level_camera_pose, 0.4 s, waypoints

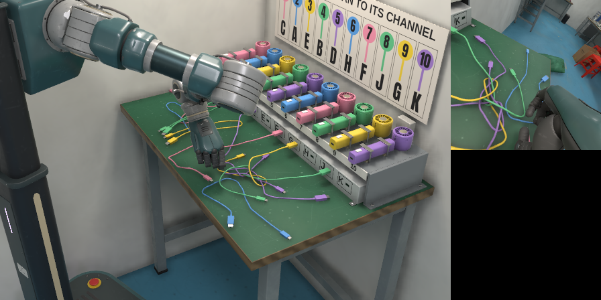R -21 846 1212, 12 99 11, 35 6 -93, 9, tips 17 30 105, 18 63 107, 6 44 74, -10 40 66, -21 39 59. Base. Camera 892, 0 55 83, 100 0 0
R495711553512599511535506407009t500500500i500500500m500500500r500500500l500500500 B500500500

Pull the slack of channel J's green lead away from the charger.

R495717563509598516563507422008t500501500i500500501l500499500
